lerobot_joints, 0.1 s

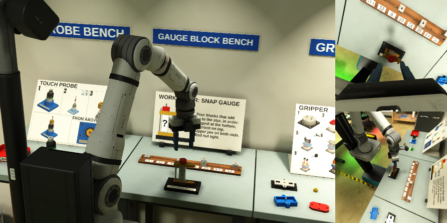R joints 18 19 108 0 53 128, 520 -151 176, 0 0 -100, 55 -83 0, 50. Torso joints 502. Camera -891 -437 847, 91 23 -35, 25 -97 3
{"j1.pos": 18.2, "j2.pos": 18.7, "j3.pos": 107.9, "j4.pos": 0.0, "j5.pos": 53.3, "j6.pos": 128.1, "grip.pos": 46, "t1.pos": 502.0}

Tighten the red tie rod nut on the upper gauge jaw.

{"j1.pos": 18.2, "j2.pos": 16.8, "j3.pos": 105.6, "j4.pos": 0.0, "j5.pos": 57.6, "j6.pos": 128.2, "grip.pos": 46, "t1.pos": 502.0}
